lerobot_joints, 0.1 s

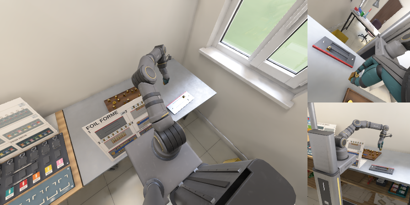R joints 3 64 -57 65 31 100 139, 411 -264 169, 9 -1 -100, -97 23 -9, 5, tips 13 26 105, 13 52 106, 6 37 56. Torso joints 587. Base. Head -34 58. Camera -2 119 766, 44 -30 -84, -57 -82 0
{"j1.pos": 2.8, "j2.pos": 64.3, "j3.pos": -56.9, "j4.pos": 64.8, "j5.pos": 30.9, "j6.pos": 99.5, "j7.pos": 139.5, "grip.pos": 7, "thumb_x.pos": 12.6, "thumb_y.pos": 26.5, "thumb_z.pos": 104.9, "index_x.pos": 13.1, "index_y.pos": 51.9, "index_z.pos": 106.0, "middle_x.pos": 5.6, "middle_y.pos": 36.8, "middle_z.pos": 56.5, "t1.pos": 587.4, "forward.pos": 0.0, "left.pos": 0.0, "turn_left.pos": 0.0, "pan.pos": -34.5, "tilt.pos": 57.6}

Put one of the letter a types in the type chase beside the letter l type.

{"j1.pos": 4.6, "j2.pos": 65.6, "j3.pos": -56.1, "j4.pos": 76.4, "j5.pos": 28.3, "j6.pos": 81.9, "j7.pos": 124.6, "grip.pos": 0, "thumb_x.pos": 13.7, "thumb_y.pos": 32.6, "thumb_z.pos": 102.7, "index_x.pos": 14.0, "index_y.pos": 45.6, "index_z.pos": 104.4, "middle_x.pos": 5.6, "middle_y.pos": 36.7, "middle_z.pos": 56.3, "t1.pos": 587.5, "forward.pos": 0.0, "left.pos": 0.0, "turn_left.pos": 0.0, "pan.pos": -34.4, "tilt.pos": 57.5}
